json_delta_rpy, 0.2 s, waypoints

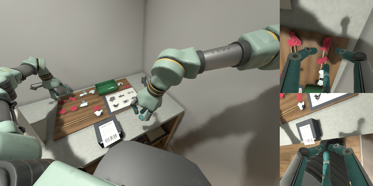R 338 94 199, -1 33 -95, 4 -94 -33, 11, tips 0 -14 147, 12 7 147, -12 7 147. L 413 714 66, 0 0 -100, 8 100 0, 56, tips 0 36 147, 31 -18 147, -31 -18 147. Base. Camera 105 27 539, 71 21 -67, 28 -96 0

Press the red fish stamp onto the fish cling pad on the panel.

{"right": {"position": {"x": -0.2, "y": 0.0, "z": 0.2}, "thumb": {"thumb_x": 0.0, "thumb_y": -0.6, "thumb_z": 0.5}, "index": {"index_x": 0.3, "index_y": 0.2, "index_z": 0.1}, "middle": {"middle_x": -0.2, "middle_y": 0.2, "middle_z": 0.1}}, "left": {"position": {"x": -2.0, "y": 8.7, "z": -1.0}, "rotation": {"roll": 0.3, "pitch": 0.0, "yaw": 0.0}, "thumb": {"thumb_x": 0.0, "thumb_y": 0.1, "thumb_z": 0.0}, "index": {"index_x": 0.1, "index_y": -0.1, "index_z": -0.1}, "middle": {"middle_x": -0.1, "middle_y": 0.0, "middle_z": -0.1}}, "base": {"forward": -0.1, "left": 0.0, "turn_left": 0.0}}
